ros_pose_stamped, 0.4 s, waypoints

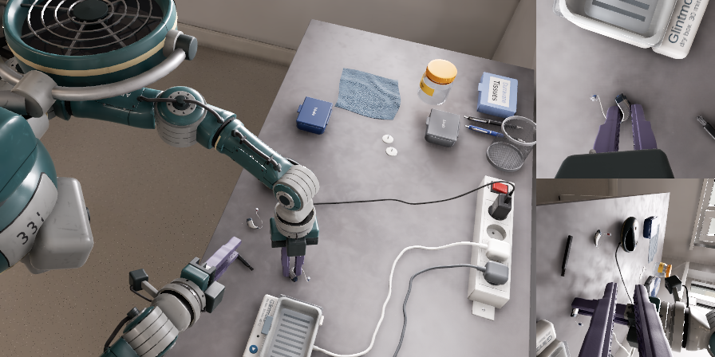R 386 125 124, 17 90 -41, 8 40 91, 17. L 484 181 13, 7 -10 -99, -92 -39 -3, 12. Camera 552 -283 909, -16 58 -80, 95 31 4
right_pose: {position: {x: 0.3858, y: 0.1251, z: 0.1237}, orientation: {x: 0.079, y: 0.835, z: 0.542, w: 0.051}}
right_gripper: {position: 0.0169}
left_pose: {position: {x: 0.4842, y: 0.1813, z: 0.0132}, orientation: {x: 0.833, y: -0.550, z: 0.058, w: 0.019}}
left_gripper: {position: 0.0116}

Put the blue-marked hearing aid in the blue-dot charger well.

right_pose: {position: {x: 0.3865, y: 0.1316, z: 0.1205}, orientation: {x: 0.079, y: 0.835, z: 0.542, w: 0.051}}
left_pose: {position: {x: 0.4842, y: 0.1813, z: 0.0232}, orientation: {x: 0.832, y: -0.551, z: 0.055, w: 0.022}}
left_gripper: {position: 0.0096}
